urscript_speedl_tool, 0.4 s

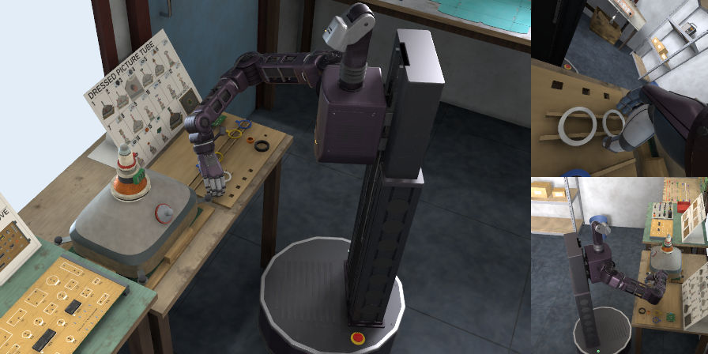R -106 1340 1329, -3 100 -3, 47 -2 -88, 52, tips 12 7 104, 18 71 105, 3 72 105, -10 72 102, -23 73 92. Base. Camera 2067, 2 70 72, 100 -3 0

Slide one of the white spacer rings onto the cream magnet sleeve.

speedl(in_tool([0.002, -0.001, 0.003, 0.00, 0.00, 0.00]), a=5)
rq_move(124)
set_thumb([0.000, 0.015, 0.000])
set_index([0.000, -0.015, 0.000])
set_middle([0.000, -0.011, 0.000])
set_ring([0.000, -0.014, 0.000])
set_little([0.000, -0.007, 0.000])
set_base([0.000, 0.000, 0.000])
